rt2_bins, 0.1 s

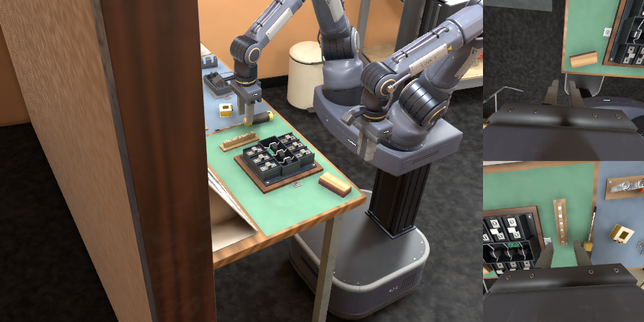R 488 -95 962, 0 -1 -100, 1 -100 1, 40. L 341 289 1027, 0 0 -100, -1 -100 0, 20. Base. Camera 1146 1092 1915, -36 -67 -64, -88 48 0

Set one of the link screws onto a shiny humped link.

0 121 129 121 128 128 128 215 128 128 128 128 128 128 208 128 128 128
